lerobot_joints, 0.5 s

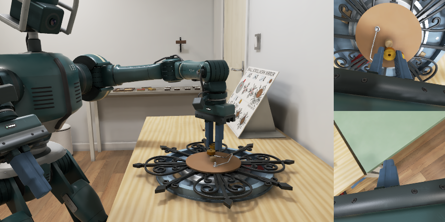R joints 109 82 -102 127 -111 64 45, 469 -325 945, 64 6 -76, 9 -100 0, 0. L joints 95 26 -92 68 -86 92 -69, 571 158 887, -1 0 -100, -93 37 1, 23. Torso joints 288. Base. Camera 852 -571 1148, -50 84 -20, 86 51 -3
{"right_j1.pos": 109.5, "right_j2.pos": 82.3, "right_j3.pos": -101.9, "right_j4.pos": 127.1, "right_j5.pos": -110.7, "right_j6.pos": 64.1, "right_j7.pos": 45.1, "right_grip.pos": 0, "left_j1.pos": 94.6, "left_j2.pos": 25.6, "left_j3.pos": -92.0, "left_j4.pos": 68.1, "left_j5.pos": -86.0, "left_j6.pos": 91.9, "left_j7.pos": -69.1, "left_grip.pos": 21, "t1.pos": 287.8, "forward.pos": 0.0, "left.pos": 0.0, "turn_left.pos": 0.0}

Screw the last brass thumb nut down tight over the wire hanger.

{"right_j1.pos": 109.5, "right_j2.pos": 82.3, "right_j3.pos": -101.9, "right_j4.pos": 127.1, "right_j5.pos": -110.7, "right_j6.pos": 64.0, "right_j7.pos": 45.0, "right_grip.pos": 0, "left_j1.pos": 93.7, "left_j2.pos": 16.3, "left_j3.pos": -92.3, "left_j4.pos": 57.5, "left_j5.pos": -86.5, "left_j6.pos": 90.8, "left_j7.pos": -40.0, "left_grip.pos": 0, "t1.pos": 287.8, "forward.pos": -0.1, "left.pos": 0.2, "turn_left.pos": 0.0}
